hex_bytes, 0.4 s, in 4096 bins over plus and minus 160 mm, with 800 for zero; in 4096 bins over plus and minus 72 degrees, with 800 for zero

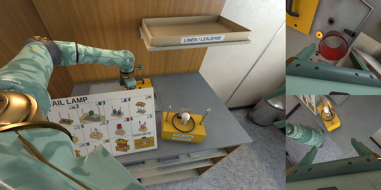R 427 328 254, -47 87 18, 36 0 93, 110. L -77 503 504, -1 100 0, 41 0 -91, 110. Base. Head 39 46. Camera 618, 0 72 69, 100 0 0

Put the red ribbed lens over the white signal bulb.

800800800800800800000804809860800800800000800800800800800
